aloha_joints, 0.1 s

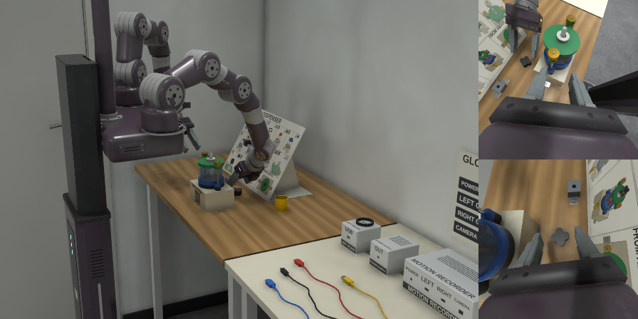R joints -19 68 41 47 74 46 35, 436 106 58, -13 68 -72, 98 18 -1, 62. L joints 44 12 79 85 58 53 5, 284 196 185, 20 -74 -64, -97 -26 0, 44. Torso joints 853. Base. Camera -436 -1794 803, 40 87 -30, 91 -42 0
[0.771, 0.208, 1.371, 1.484, 1.011, 0.917, 0.085, 0.47, -0.337, 1.184, 0.721, 0.817, 1.292, 0.799, 0.609, 0.66, 0.853, 0.000, 0.000, 0.000]

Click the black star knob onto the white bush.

[0.771, 0.208, 1.371, 1.484, 1.011, 0.917, 0.085, 0.47, -0.371, 1.275, 0.683, 0.753, 1.306, 0.785, 0.622, 0.66, 0.853, 0.000, 0.000, 0.000]
